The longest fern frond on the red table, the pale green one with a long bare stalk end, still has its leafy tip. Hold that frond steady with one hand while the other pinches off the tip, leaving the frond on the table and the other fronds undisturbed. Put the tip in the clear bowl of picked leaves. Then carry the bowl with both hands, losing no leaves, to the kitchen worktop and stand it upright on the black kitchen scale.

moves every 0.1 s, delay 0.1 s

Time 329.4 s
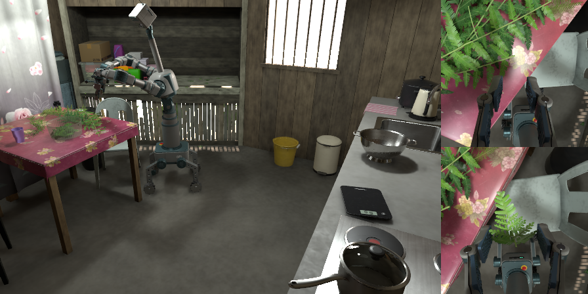C524 R241684952474597498495500600063e297626999 L244684907474596507495492600034e317627847

B437523432
B436524430
B436524430
B436523431
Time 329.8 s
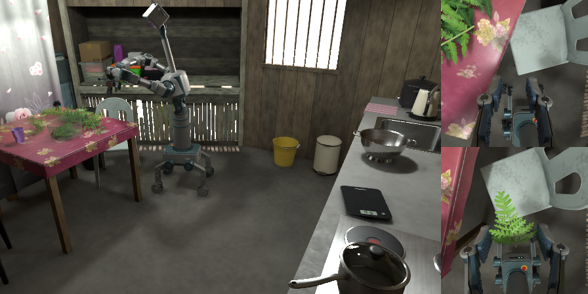C524 R271684973474597504516501599063e341626999 L264684928476596512516492598034e323627854

B438522434
B442521437
B447519442
B452517448
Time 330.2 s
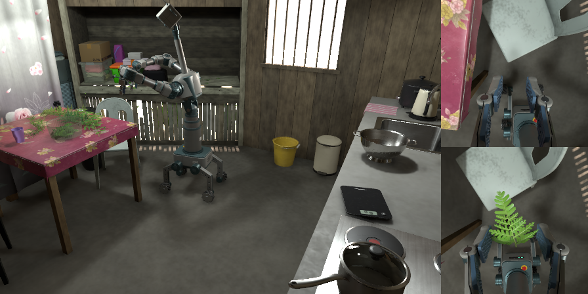C524 R303684986475596509535501594063e382626999 L287684943479596516535492593034e331627859

B458515455
B465512463
B473509471
B481506479
